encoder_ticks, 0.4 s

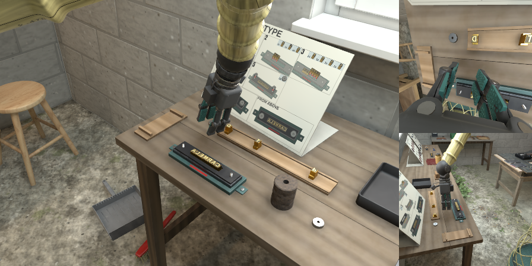R joints 112 38 31 91 -46 -39 38, 789 -284 848, 1 29 -96, -32 -91 -28, 41. Torso joints 706. Base. Camera 150 -764 1416, 62 50 -61, 63 -77 0
3327,2485,2402,3089,1522,1602,2479,41,706,0,0,2048

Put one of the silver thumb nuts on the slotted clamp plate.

3311,2428,2426,3059,1389,1566,2254,41,706,0,0,2048
